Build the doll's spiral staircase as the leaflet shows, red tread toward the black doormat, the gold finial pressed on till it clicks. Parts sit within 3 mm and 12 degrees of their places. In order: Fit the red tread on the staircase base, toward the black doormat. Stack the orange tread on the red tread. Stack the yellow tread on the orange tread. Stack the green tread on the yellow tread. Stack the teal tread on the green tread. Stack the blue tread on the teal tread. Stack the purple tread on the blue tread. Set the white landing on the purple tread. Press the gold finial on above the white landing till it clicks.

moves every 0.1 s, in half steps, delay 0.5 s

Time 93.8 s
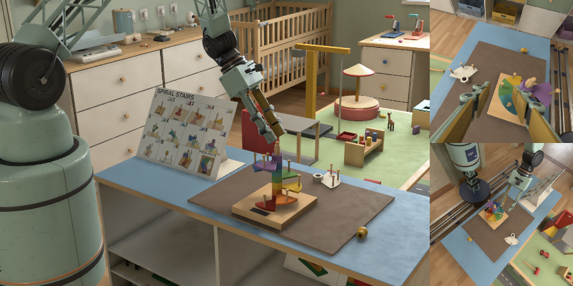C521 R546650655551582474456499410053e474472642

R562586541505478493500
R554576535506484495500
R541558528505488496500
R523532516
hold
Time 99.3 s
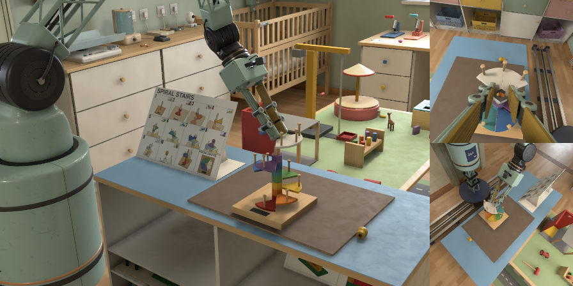C521 R540638629546580461435500424031e472460631

R500530500
R500526500
R500516500500500500517
hold
R499502502
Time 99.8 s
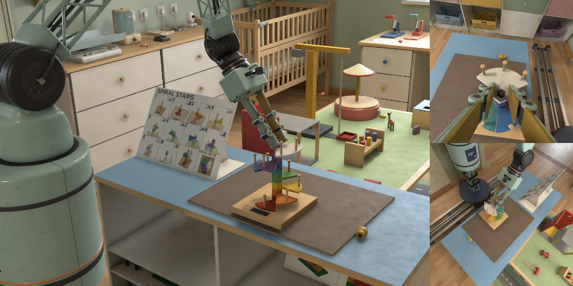C521 R539646629546580461435500424031e475465634

hold
R500500500
hold
hold
hold
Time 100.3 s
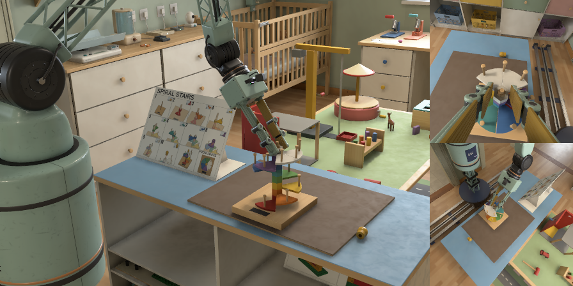C521 R539648629546580461435500424048e477469636

R507482497507494505500
R515464493514486507497
R522450486522480510500
R526448484525476513500
R529452483526474515500
R530458482527472517500
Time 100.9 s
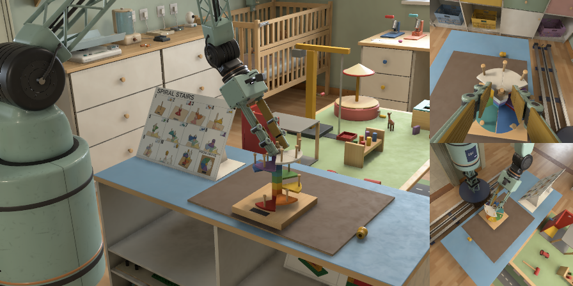C521 R540646629546581464437501422048e477467635

R533468481527472517500
R533472477526470515500
R533476477525470517497
R539482476525470517500
R543488474522468518500
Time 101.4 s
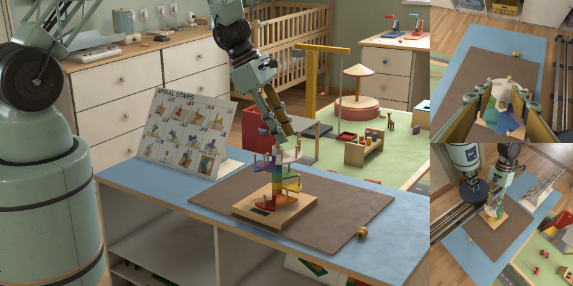C521 R548635625541591492456512411045e478449610

R547492471520466516500
R548498470517466517500
R549506468516466516500
R549516468514464515500
R549520468513464514500
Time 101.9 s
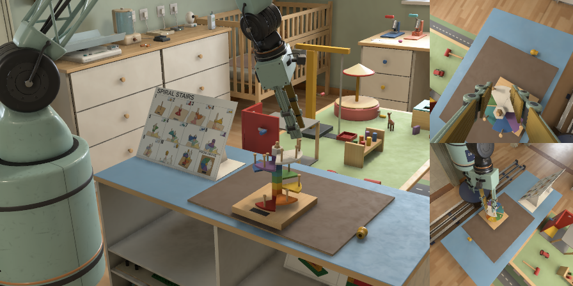C521 R556631620528595516476523406042e487444585

R546528469508464513500
R544534468505464513497
R543538469504464512497
R544542468501464513500
R542546471498464510500
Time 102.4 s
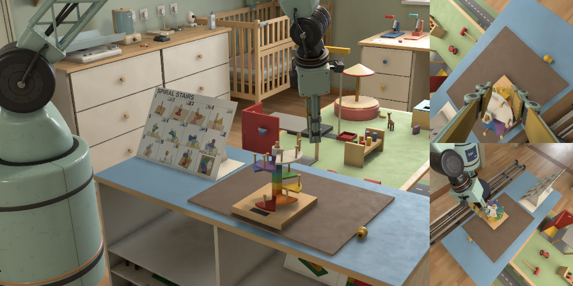C521 R568633612506594533503533406042e503453569

R539548471496464509500
R538550470493464510500
R538552470490464510500
R537556475488466511500
R534556475486466510500
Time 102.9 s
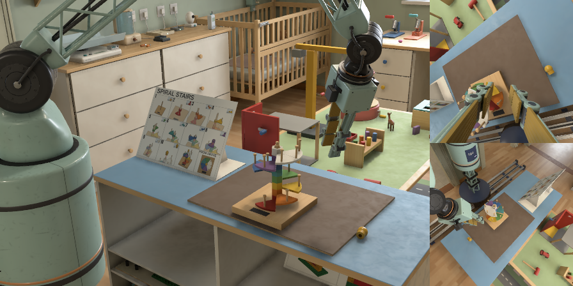C521 R579643604482593532530536412039e520473563

R533556477484466509500
R530556477483466510500
R529556479480468511500
R528558481479468510500
R525556481476468510500
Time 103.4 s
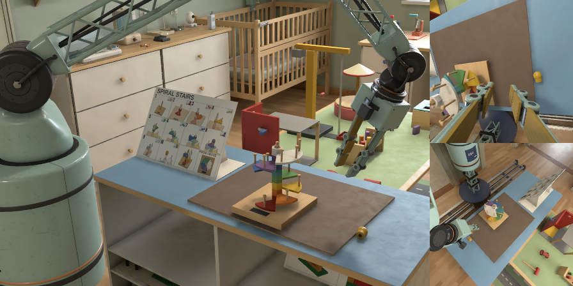C521 R589656596463592516553535423039e534499567

R524554483474470509500
R520554485472470509500
R516548487470472508500
R514546490467472509500
R511540491467474509500
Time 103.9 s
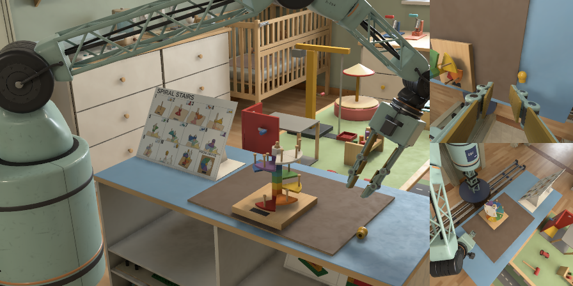C521 R598671589452586486572530437039e542529576

R506534495469480506500
R502524497473484503500
R500512500
R501506503493494500500
R501500503496498499500
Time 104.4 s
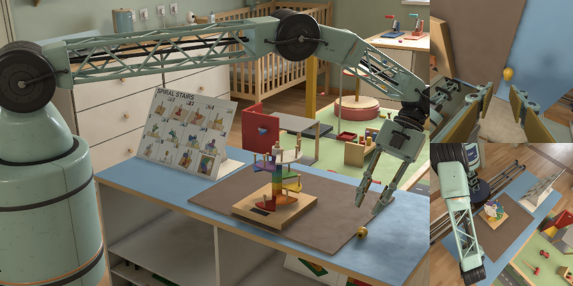C521 R602681585451576458582524447039e543563589

hold
hold
R494522498500502500500
R488546499500504500500
R485556497500504500500
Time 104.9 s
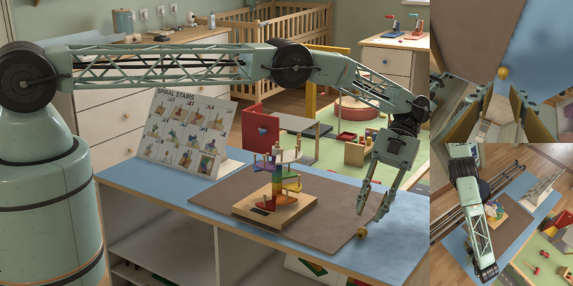C521 R602684585453570446585519451039e541577594

R487548498500504500500
R490534498
R494524498
hold
hold
